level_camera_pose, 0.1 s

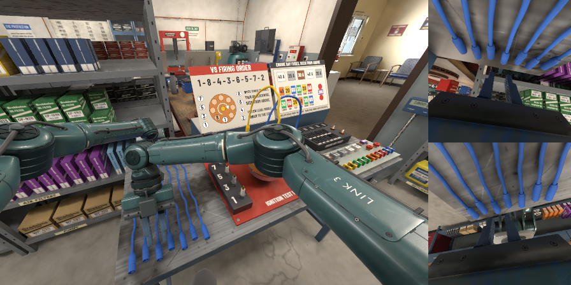R -141 403 180, 15 86 -49, 95 2 31, 23. L -293 400 616, -23 70 67, -94 0 -33, 23. Base. Camera 1342, 0 55 83, 100 0 0
R465601295515586451595502531023 L427600404477570567406500467023 B500500500

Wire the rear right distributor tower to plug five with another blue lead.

B482526522
